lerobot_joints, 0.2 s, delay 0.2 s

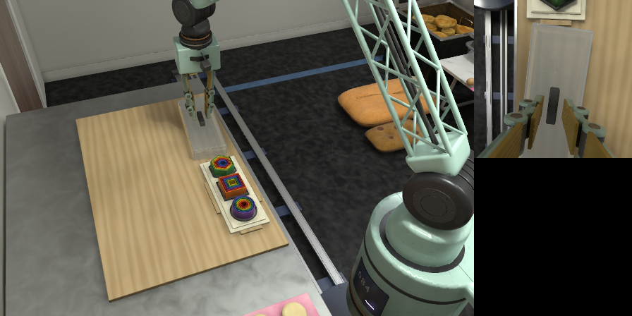R joints 60 32 108 0 40 36, 392 -623 94, 0 0 -100, 99 -10 0, 32. Torso joints 23. Base. Camera 683 443 925, -27 -68 -68, -93 35 1
{"j1.pos": 59.8, "j2.pos": 32.4, "j3.pos": 107.9, "j4.pos": -0.3, "j5.pos": 39.8, "j6.pos": 36.2, "grip.pos": 18, "t1.pos": 22.9, "forward.pos": 0.0, "left.pos": 0.0, "turn_left.pos": 0.0}

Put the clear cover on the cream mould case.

{"j1.pos": 59.8, "j2.pos": 33.5, "j3.pos": 108.5, "j4.pos": -0.3, "j5.pos": 37.9, "j6.pos": 36.0, "grip.pos": 18, "t1.pos": 22.9, "forward.pos": 0.0, "left.pos": 0.1, "turn_left.pos": 0.0}
